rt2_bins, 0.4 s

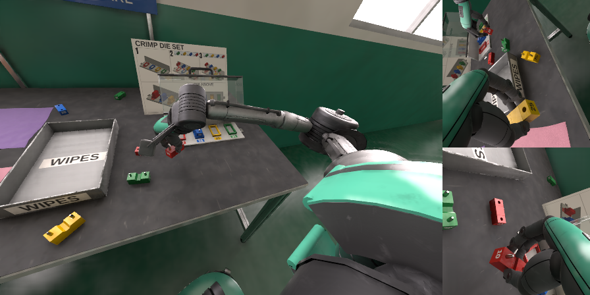R 500 -173 75, 9 -24 -97, 94 33 0, 18, tips 15 30 124, 25 62 125, 8 63 125, -10 42 56, -22 41 51. L 468 301 134, 26 -2 -97, 9 100 0, 18, tips 16 -30 124, 24 -62 125, 7 -62 125, -11 -43 56, -22 -42 51. Base. Head -37 33. Camera 173 -54 406, 52 -51 -68, -59 -79 14

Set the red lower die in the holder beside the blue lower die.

0 143 116 130 127 128 179 247 128 128 128 128 128 128 128 128 128 128 128 128 128 128 128 128 128 128 128 128 128 247 128 128 128 128 128 128 128 128 128 128 128 128 128 128 128 128 128 128 128 128
